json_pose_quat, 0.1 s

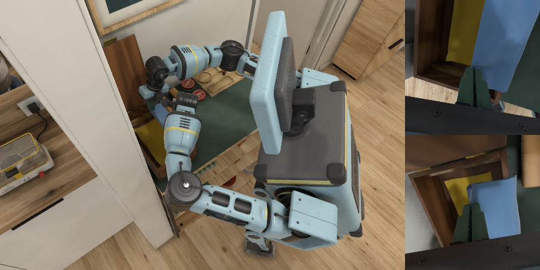R 670 -112 983, 20 17 -97, -59 -77 -26, 2. L 525 1 980, 22 13 -97, -60 -76 -24, 2. Base. Camera 270 528 1918, 14 -51 -85, -96 -27 0
{"right": {"position": [0.670, -0.112, 0.983], "rotation": [0.114, -0.937, 0.323, -0.066], "gripper": 0.002}, "left": {"position": [0.525, 0.001, 0.980], "rotation": [0.097, -0.935, 0.330, -0.086], "gripper": 0.002}, "base": [0.000, 0.000, 0.000]}

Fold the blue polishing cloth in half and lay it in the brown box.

{"right": {"position": [0.681, -0.097, 0.957], "rotation": [0.127, -0.935, 0.322, -0.073], "gripper": 0.000}, "left": {"position": [0.537, 0.016, 0.955], "rotation": [0.111, -0.933, 0.329, -0.092], "gripper": 0.000}}
